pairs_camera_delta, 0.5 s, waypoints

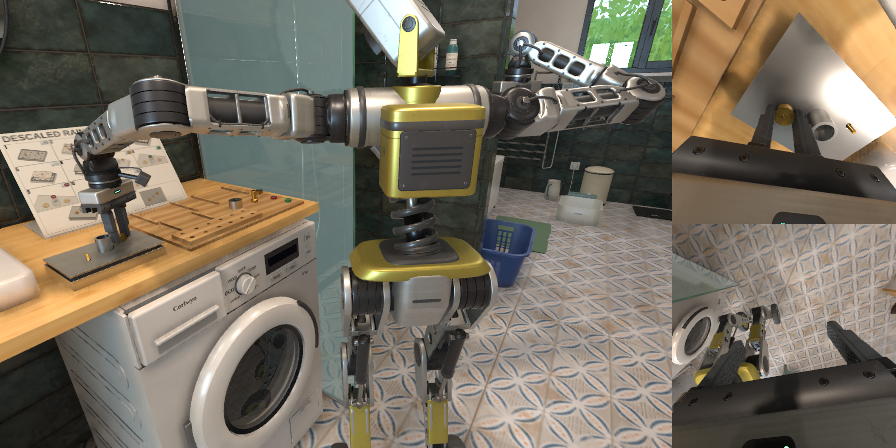R 487 -269 988, 2 93 37, 100 -4 5, 110. L -511 25 834, 2 93 37, -16 37 -92, 24. Base. Camera 1257, -2 -93 -37

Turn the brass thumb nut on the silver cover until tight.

R: position x=+0 y=+0 z=+0 | L: position x=+0 y=+0 z=+0 rotation rx=-0.1 ry=-6.4 rz=-2.6 grip=+12 | base forward=+0 left=+0 turn_left=+0.0
